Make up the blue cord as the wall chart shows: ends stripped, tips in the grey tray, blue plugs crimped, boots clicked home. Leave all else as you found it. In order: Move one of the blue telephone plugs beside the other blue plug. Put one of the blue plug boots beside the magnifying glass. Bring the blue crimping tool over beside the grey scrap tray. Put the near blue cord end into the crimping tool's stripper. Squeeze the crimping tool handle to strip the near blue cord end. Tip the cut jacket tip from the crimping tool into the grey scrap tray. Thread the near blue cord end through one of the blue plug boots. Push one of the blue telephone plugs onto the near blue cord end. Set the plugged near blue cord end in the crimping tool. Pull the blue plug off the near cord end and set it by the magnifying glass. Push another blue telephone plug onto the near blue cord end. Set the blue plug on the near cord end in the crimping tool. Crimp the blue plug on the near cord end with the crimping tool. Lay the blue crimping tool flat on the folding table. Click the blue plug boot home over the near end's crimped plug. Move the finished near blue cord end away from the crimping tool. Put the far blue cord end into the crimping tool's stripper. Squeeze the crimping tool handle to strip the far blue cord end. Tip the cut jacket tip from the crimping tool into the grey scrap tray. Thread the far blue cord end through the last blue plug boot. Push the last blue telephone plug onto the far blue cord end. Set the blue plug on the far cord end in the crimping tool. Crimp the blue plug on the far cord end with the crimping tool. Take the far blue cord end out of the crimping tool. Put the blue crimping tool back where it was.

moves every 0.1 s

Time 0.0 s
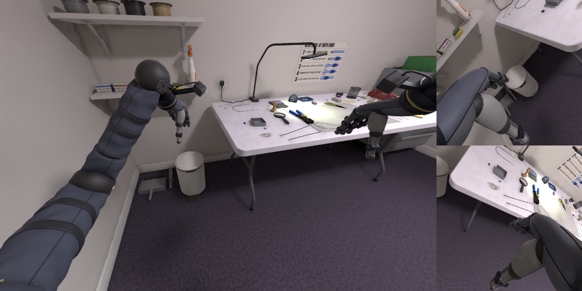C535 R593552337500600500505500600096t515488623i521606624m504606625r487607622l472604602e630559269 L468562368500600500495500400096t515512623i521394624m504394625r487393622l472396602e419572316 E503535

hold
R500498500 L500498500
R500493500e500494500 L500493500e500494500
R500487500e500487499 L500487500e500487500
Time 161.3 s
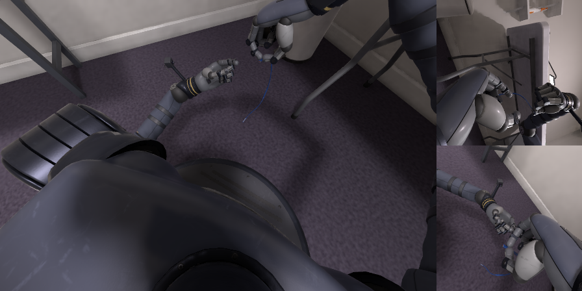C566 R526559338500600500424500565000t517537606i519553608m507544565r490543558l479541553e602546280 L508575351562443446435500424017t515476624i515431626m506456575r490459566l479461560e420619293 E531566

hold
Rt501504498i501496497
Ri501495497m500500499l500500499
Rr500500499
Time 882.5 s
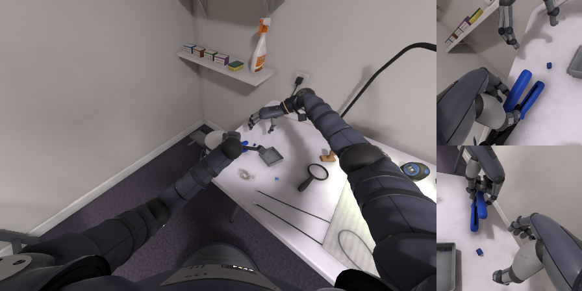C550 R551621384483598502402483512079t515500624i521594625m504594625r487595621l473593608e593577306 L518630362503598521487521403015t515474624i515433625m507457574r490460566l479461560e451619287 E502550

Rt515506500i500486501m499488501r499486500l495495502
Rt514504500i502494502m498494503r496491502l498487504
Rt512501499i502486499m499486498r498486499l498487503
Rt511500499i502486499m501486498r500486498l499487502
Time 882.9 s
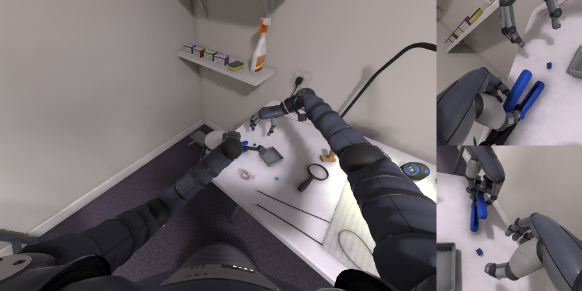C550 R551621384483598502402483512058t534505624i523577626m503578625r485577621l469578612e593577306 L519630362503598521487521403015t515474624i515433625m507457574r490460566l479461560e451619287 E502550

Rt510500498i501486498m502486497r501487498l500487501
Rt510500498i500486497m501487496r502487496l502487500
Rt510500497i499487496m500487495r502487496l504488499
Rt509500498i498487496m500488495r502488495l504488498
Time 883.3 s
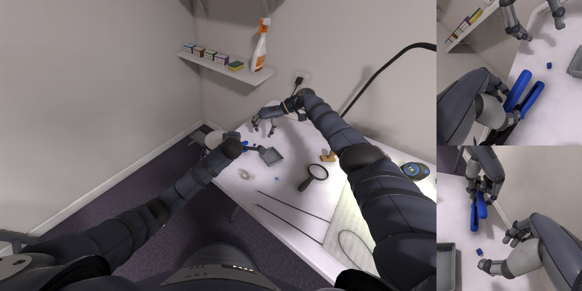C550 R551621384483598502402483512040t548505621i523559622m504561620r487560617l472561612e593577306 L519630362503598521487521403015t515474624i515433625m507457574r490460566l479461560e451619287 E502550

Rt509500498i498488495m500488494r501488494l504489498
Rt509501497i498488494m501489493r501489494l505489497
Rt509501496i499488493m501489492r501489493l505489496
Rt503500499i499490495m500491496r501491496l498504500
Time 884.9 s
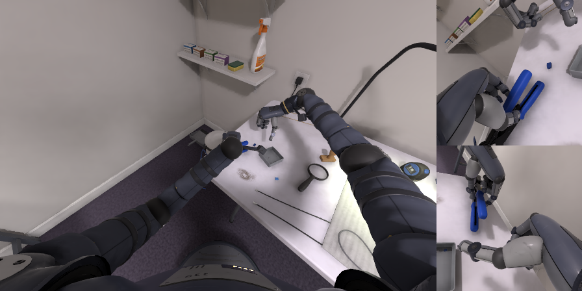C550 R551621384483598502402483512003t586510602i519529594m505528580r492525577l482530593e593577306 L519630362503598521487521403015t515474624i515433625m507457574r490460566l479461560e451619287 E502550

R499500499t504502496i500500496m500501496r500501496l503499497
R494501493500499500500i500500496m500502496r500501496l502499497
R489502486500497500500t503501497i500500496m500502496r500501496l502500497
R486503482500496500500t503501497i500500496m500502496r500502496l502500497
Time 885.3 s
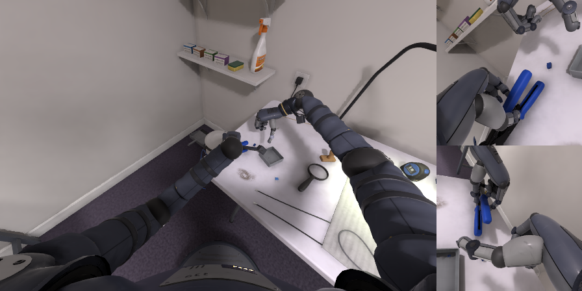C550 R548622380483599502402483510002t590512598i519529588m505531575r492526572l482528589e595578305 L519630362503598521487521403015t515474624i515433625m507457574r490460566l479461560e451619287 E502550

R486503482500497500500t503501497i500501496m500502496r500502497l502500497
R486503482500497500500t503501497i500501496m500502496r500502497l502499496
R486502482500496500500t503501497i500501496m500502497r499502497l502499496e508504493
R485503482499496500500t504502496i500501496m500503497r499502497l502499496e507503494
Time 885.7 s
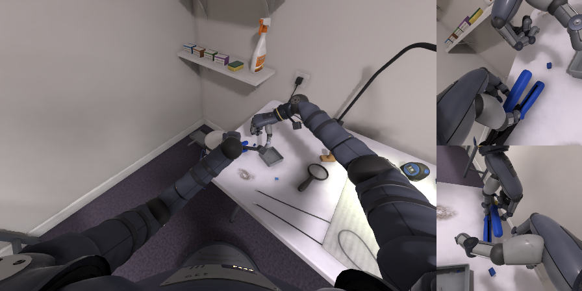C550 R542623373483599501402483504003t594514594i519530582m505534570r491529567l483527585e599582301 L518630362503598521487521403015t515474624i515433625m507457574r490460566l479461560e451619287 E502550

R487502484500497501500t505503494i500501496m500503497r499502497l502500496
R492501490500498501500t506503493i500501496m500503497r500502497l502500496
Rt507504492i500501496m500503497r500502497l502500496
Rt506504492i500501496m500503497r500503497l501500496
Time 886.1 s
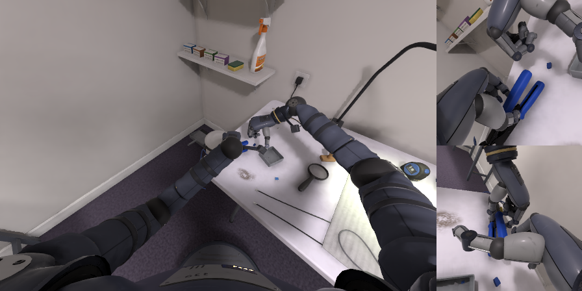C550 R539623369483598501402482502002t602518584i519532577m505538566r491532563l483527580e600582299 L518630362503598521487521403015t515474624i515433625m507457574r490460566l479461560e451619287 E502550

R499501500t506504492i500502497m500503498l501500496
Rt505504492i501502497r499503498l501500496
R500502500t505505491i501502497r499503498l501500496
R500504500t505504491i500502497r499503498l501500496
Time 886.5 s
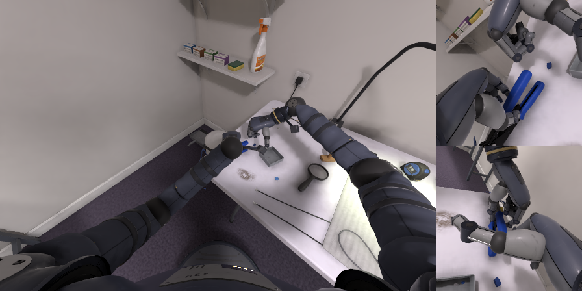C550 R539624369482598500402482502000t609524573i520534573m505540564r490536560l483527575e600583299 L519630362503598521487521403015t515474624i515433625m507457574r490460566l479461560e451619287 E502550

R499505500t504504491i500502497l501501496
R499505500t504504491i500502497r500501499l501501497
R500505500t504505490i501502497l501501497
R500505500t504506488i501502497l502501497
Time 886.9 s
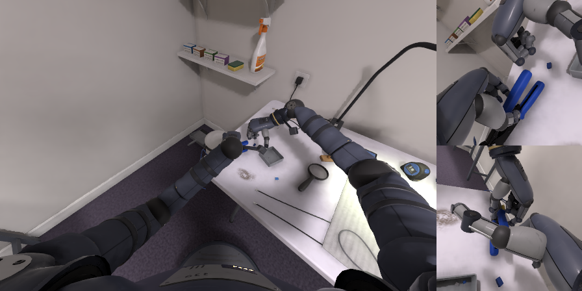C550 R539626369482598500402482502000t615529561i520537568m505540564r490538558l484528571e600584299 L519630362503598521487521403015t515474624i515433625m507457574r490460566l479461560e451619287 E502550

R499505500t503506488i500502497l502501497
R499505499t502505490i500502498l502501497
R499505499t501503494i500503498l501502497
R500505500i500503498l501502497
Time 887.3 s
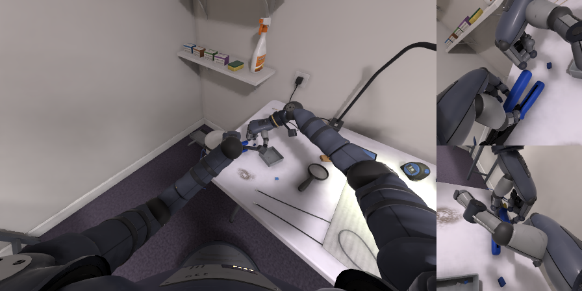C550 R538628369482598500402482502000t618536549i520541565m505540564r490539558l485530569e599585299 L519630362503598521487521403015t515474624i515433625m507457574r490460566l479461560e451619287 E502550

R500503500i500502498
Rl501501497
Rl501501497
hold
R500500500l501501497
R498503499
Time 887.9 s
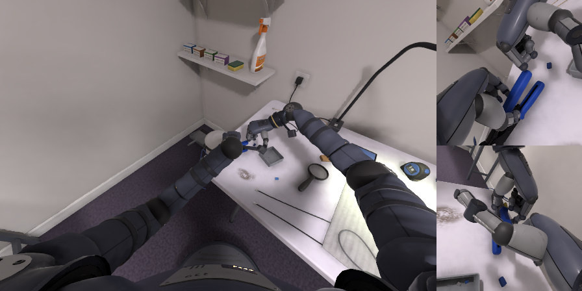C550 R538629369482598500402482502000t618536549i520542564m505540564r491539558l485530567e599585299 L519630362503598521487521403015t515474624i515433625m507457574r490460566l479461560e451619287 E502550

R496506498l501502497
R496508498
R498508500l501502497
R500508500
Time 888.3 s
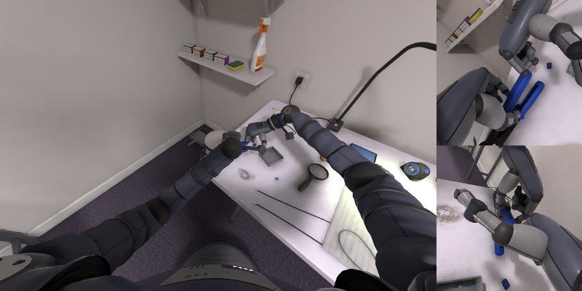C550 R537632369482598500402482502000t618536548i520542564m505540564r491540558l485531566e598586299 L519630362503598521487521403015t515474624i515433625m507457574r490460566l479461560e451619287 E502550

R500507500l501501497
R500506500
R500506500m500500499l501502497
R500506499
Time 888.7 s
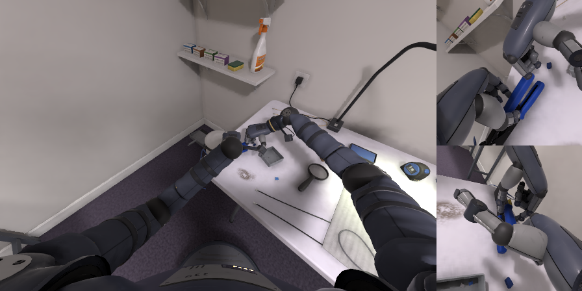C550 R537635369482598500402482502000t618536548i520542564m505540564r491540558l485532565e597588299 L519630362503598521487521403015t515474624i515433625m507457574r490460566l479461560e451619287 E502550

R500505499
Rl501502497
R499502500m500500502
hold
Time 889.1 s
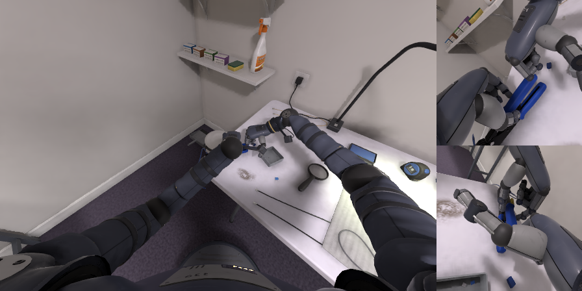C550 R537636369482598500402482502000t618536548i520542564m505540563r491540557l485532564e597588298 L518630362503598521487521403015t515474624i515433625m507457574r490460566l479461560e451619287 E502550

Rm500501503l501502497
Ri501500500
Rt500501498m500501500
Rt500501497i501501500m500500498
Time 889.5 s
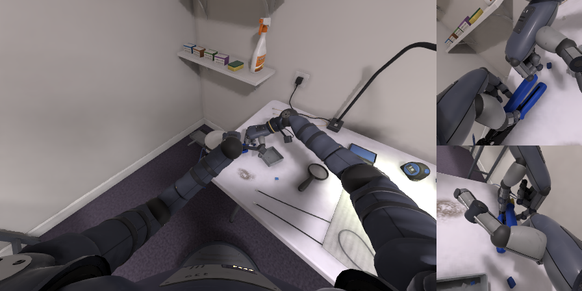C550 R537636369482598500402482502000t618536547i521542564m505541565r491540557l485532564e597588298 L519630362503598521487521403015t515474624i515433625m507457574r490460566l479461560e451619287 E502550

R500500500m500499496
R500497500t500501498i500501500m500498496
R500494500t500501498i499500500m500498496
R499492500t500501498i498499500m500498499
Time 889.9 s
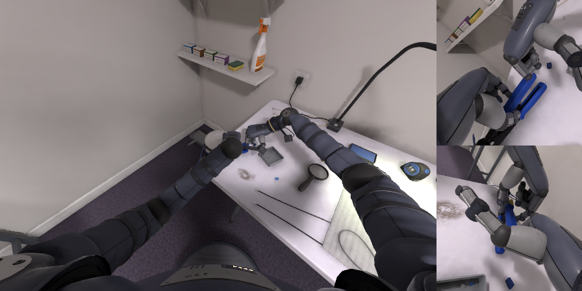C550 R537634368482598500402482502000t618538544i521543563m505539561r491540557l485532564e597588298 L519630362503598521487521403015t515474624i515433625m507457574r490460566l479461560e451619287 E502550

R498492500t500501498m500500502
R496495500t501501497i499498500m500501503
R495499500i500499500
R496503500t500501499i501500500m500501501
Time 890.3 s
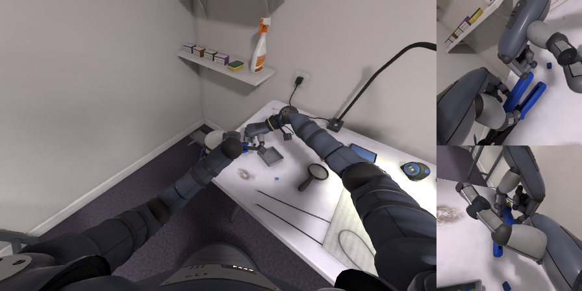C550 R535633369482598500402482502000t619538541i520541564m505540564r491540557l485532564e597587299 L518630362503598521487521403015t515474624i515433625m507457574r490460566l479461560e451619287 E502550

R499507500i501501500
R500508500
R500507500t500499501i501502500
R500506500
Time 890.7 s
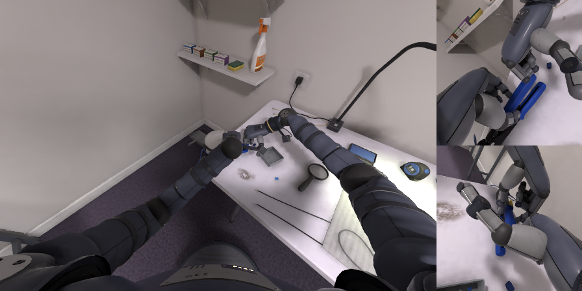C550 R535636369482598500402482502000t618539542i521543563m505540564r491540557l485532564e596588299 L518630362503598521487521403015t515474624i515433625m507457574r490460566l479461560e451619287 E502550

R500506500
Ri500500501
Rt500501499i500499501
Ri499498501
Ri499498501
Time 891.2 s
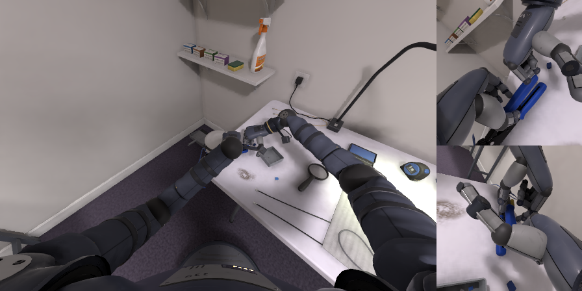C550 R535637369482598501402482502000t618539541i521541564m505540564r491540557l485532564e596589299 L519630362503598521487521403015t515474624i515433625m507457574r490460566l479461560e451619287 E502550

Ri498498500
Rt500499501
Ri500501499
R500500500i501503498
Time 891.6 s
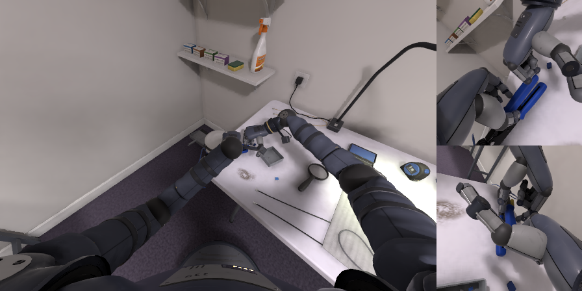C550 R535637369482598500402482502000t618538542i520541564m505540564r491540557l485532564e596589299 L519630362503598521487521403015t515474624i515433625m507457574r490460566l479461560e451619287 E502550

R501496500i502503498
R501491500t500501499i503503499
R501490500i502501500
R501491499i501499501e505493500
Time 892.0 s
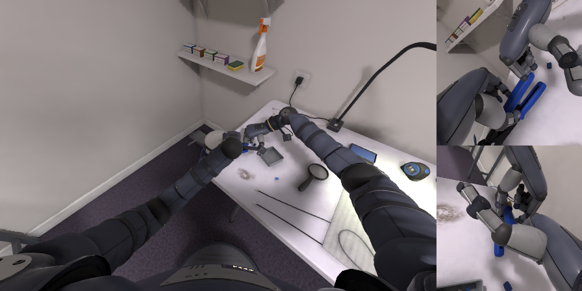C550 R535633368482598500402482502000t618539541i522544562m505540564r491540557l485532564e597588299 L519630362503598521487521403015t515474624i515433625m507457574r490460566l479461560e451619287 E502550

R501495497i499497502
R501499496t500499501i498497502
R500504497i498499500 L500500500
R500507499
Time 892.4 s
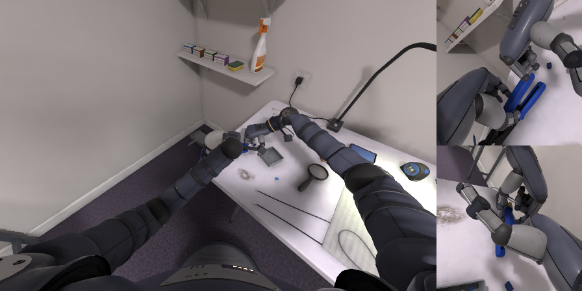C550 R536634367482598501402482502000t618538542i520541564m505540564r491540557l485532564e598587298 L519630362503598521487521403015t515474624i515433625m507457574r490460566l479461560e451619287 E502550

R500509499
R500509500t500501500
R500508500t500501499m500500501 Lt500499500
R499508500i501501500
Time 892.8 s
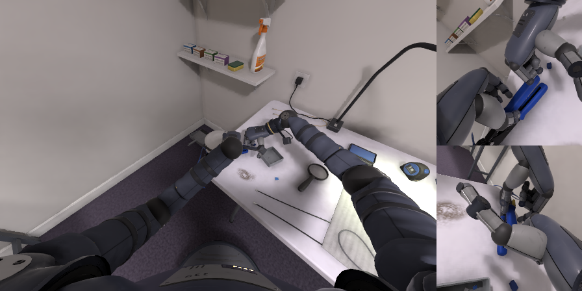C550 R536637367482598500402482502000t618539542i520542563m505540564r491540557l485532564e598588298 L519630362503598521487521403014t515474624i515433625m507457574r490460566l479461560e451619287 E502550

R499507500t500500501m500501501
R499506500t500500501i501501500
Ri500501501
Rm500500499
Rt500500499i499500502m500499499
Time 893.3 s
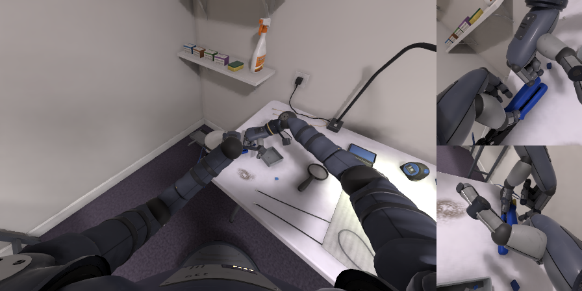C550 R536638368482598501402482502000t618539543i521543563m505541564r491540557l485532564e597589298 L519630362503598521487521403014t515474624i515433625m507457574r490460566l479461560e451619287 E502550

Ri499499502m500498499
Ri499499502
Ri499499500
Ri500499499
Ri501500498m500501500
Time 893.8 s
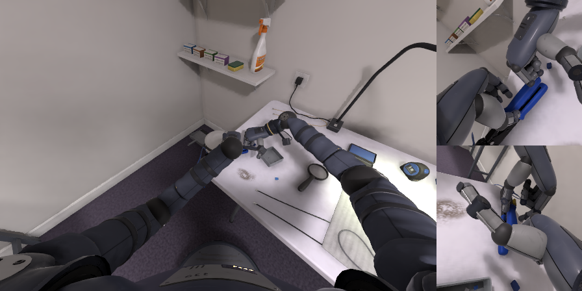C550 R536638368482598501402482502000t618539542i520541564m505539563r491540557l485532564e597589298 L519630362503598521487521403014t515474624i515433625m507457574r490460566l479461560e451619287 E502550

R500504499i502501498 L499498501
R500505498i502502497m500502501 L499493500
R500507498i501502498m500501502 L497487500
R501508498i500501500m500501503 L494480499e494493511
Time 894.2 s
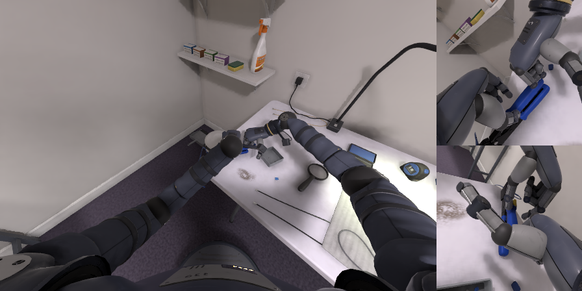C550 R535638367482598501402482502000t618539542i522543562m505541563r491540557l485532564e597589298 L518627362503598521487521403014t515474624i515433625m507457574r490460566l479461560e451618288 E502550

R501509498i499500502m500500503 L492479498500503501500e485489517
R500509499i498499504m500500504 L493487499500509501500e480492513
R499509499i498499504m500499503 L495495501499515500500e477495508
Ri499499504m500498501 L497498501499518500500e473492510
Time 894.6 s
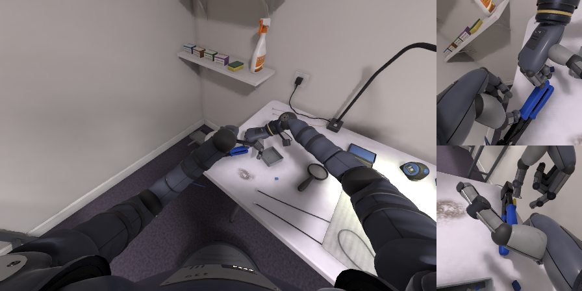C550 R536638367481598501402481502000t618539542i520542564m505541566r491540557l485532564e597590298 L515621362505598520475521405014t515474624i515433625m507457574r490460566l479461560e443615294 E502550

Rm500498498 L497498501499518500500e471488512
Ri500500503m500498497 L497499501499518500500
Ri500500502m500499495 L497499501499519500500
Rm500501495 L497499501500519500500
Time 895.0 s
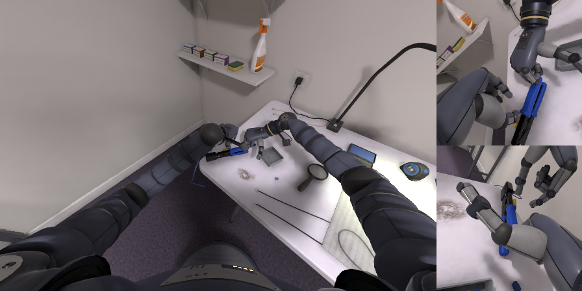C550 R536638367481598501402481502000t618539542i519541566m505539563r491540557l485532564e597590298 L514620361509598518450520416014t515474624i515433625m507457574r490460566l479461560e433611298 E502550

Rm500503497 L497499501500518500500e487495502
Rm500503501 L497499501499518500500
Rm500501503 L497498501499518500500
Rm500499503 L497499502499518500500
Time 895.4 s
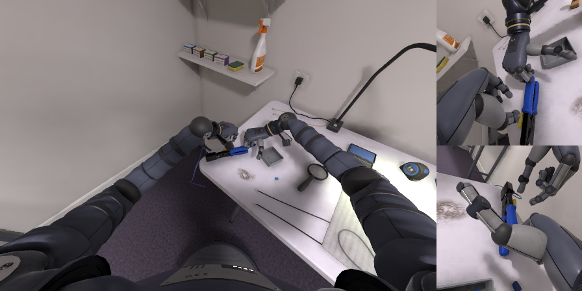C550 R536638367481598501402481502000t618539542i519540566m505542562r491540557l485532564e597590298 L513619361513598514429519433014t515474624i515433625m507457574r490460566l479461560e427608299 E502550

Rm500499502 L497500502499518500500
Rm500499502 L497500502499518500500
Rm500499502 L497500502499518500500
Rm500499502 L498501502500518500500
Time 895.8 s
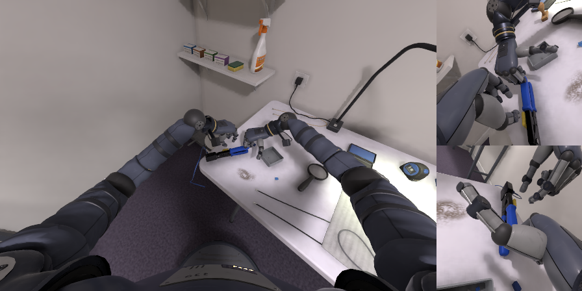C550 R536638367481598501402481502000t618539542i519540566m505540564r491540557l485532564e597590298 L512619361516598509413518455014t515474624i515433625m507457574r490460566l479461560e424603303 E502550

Rm500500502 L498503502500518500500
L499503503499518500500
Rm500501501 L500503503499518500500
Rm500502501 L500503503500518500500
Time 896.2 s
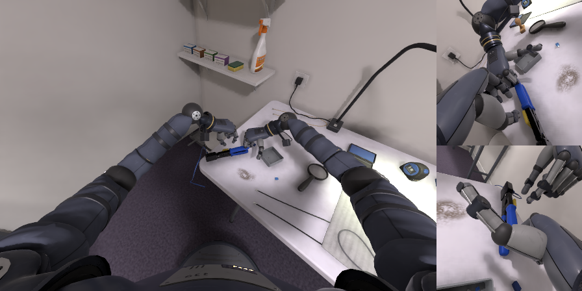C550 R536638367481598501402481502000t618539542i519541566m505540564r491540557l485532564e597590298 L512620362518598504404518480014t515474624i515433625m507457574r490460566l479461560e425599306 E502550

L500504502500518501500
Rm500501500 L500503503499518501500
L501503502499516500500
Rm500499499 L500502502500509500500
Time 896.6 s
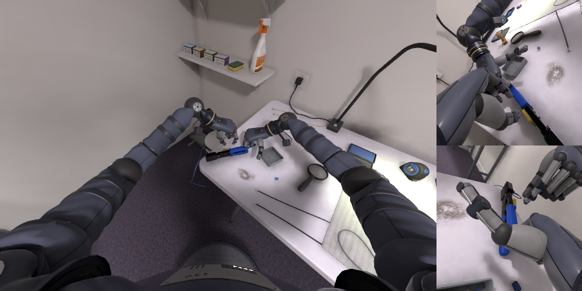C550 R536638367481598501402481502000t618539542i519541566m505541564r491540557l485532564e597590298 L512621362518598499402518505014t515474624i515433625m507457574r490460566l479461560e430596310 E502550

Rm500498498 L500501501
Rm500497498
Rm500497499
Rm500498500
Rm500500501
Rm500503502 L500501502
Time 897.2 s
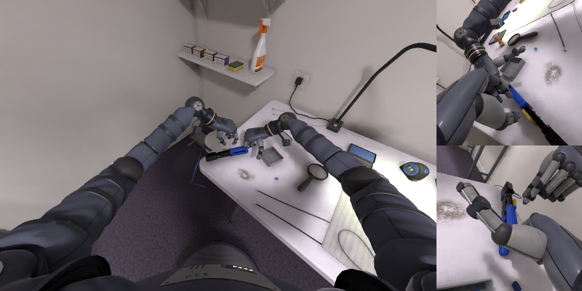C550 R536638367481598501402481502000t618539542i519540566m505538563r491540557l485532564e597590298 L512621362517598499402518508014t515474624i515433625m507457574r490460566l479461560e430595310 E502550

Rm500505503
Rm500505503 L499501502
hold
Rm500500501
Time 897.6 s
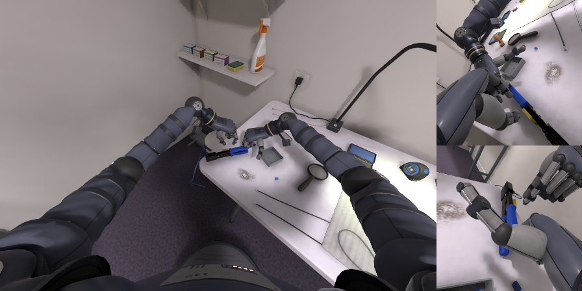C550 R536638367481598501402481502000t618539542i519541566m505544565r491540557l485532564e597590298 L512621363517598499402518508014t515474624i515433625m507457574r490460566l479461560e430595310 E502550

Rm500496499 Lt503504500i502500500m499504499r500504499l501502499
Rm500494497 Lt512521500i504510499m499501493r500502495l500501495
Rm500494498 Li504513497m499501492r500501494
Ri500500501m500495497 Lt512514499i503513496m500500493r500500495
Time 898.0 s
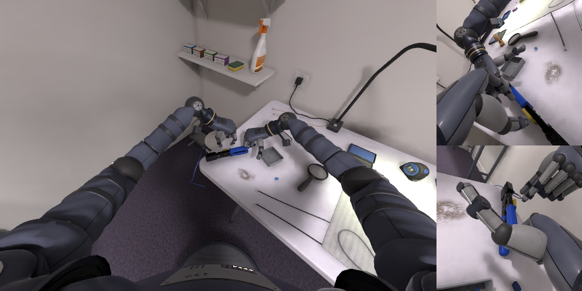C550 R536638367481598501402481502000t618539542i519540566m505537564r491540557l485532564e597590298 L512621363518598499402518508026t526492625i520444623m505458567r490462561l479462555e430595310 E502550

Rm500498497 Lt511505499i501513495m500501496
Rm500502498 Lt511502499i501513494
Rm500505501 Lt510501498i500512493
Rm500506502 Lt510500498i499509494
